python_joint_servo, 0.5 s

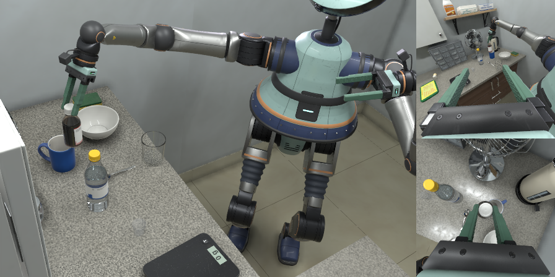R joints 105 77 -78 54 -103 86 0, 452 -692 250, 41 -19 -89, -43 -90 -1, 31. L joints 56 24 -1 136 -85 87 8, 314 54 409, 23 -95 -22, -97 -22 -7, 80. Torso joints 274. Camera 1458 -169 1135, -75 -9 -66, -20 97 10
right.servo_j([1.831, 1.350, -1.360, 0.936, -1.796, 1.505, -0.006])
right.gripper.move(0.031)
left.servo_j([0.974, 0.420, -0.017, 2.373, -1.481, 1.521, 0.142])
left.gripper.move(0.080)
torso.move(0.274)

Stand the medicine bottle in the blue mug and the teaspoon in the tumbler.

right.servo_j([1.846, 1.307, -1.352, 0.811, -1.828, 1.492, -0.066])
right.gripper.move(0.000)
left.servo_j([0.972, 0.420, -0.015, 2.373, -1.479, 1.521, 0.141])
